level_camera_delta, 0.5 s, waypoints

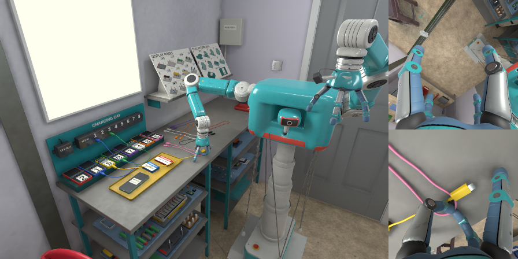R 38 739 1221, 0 100 1, 83 1 -56, 0, tips 0 -5 112, 88 0 115, 0 7 112, -88 0 115. L 410 254 645, -1 100 0, -83 -1 56, 126, tips 0 73 123, 73 0 123, 0 -73 123, -73 0 123. Base. Camera 741, -1 42 91, 100 2 0

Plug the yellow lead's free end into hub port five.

R504489503500500500500t500510491i492500505m500485487r509500506 L500500500m500500500 B500500500
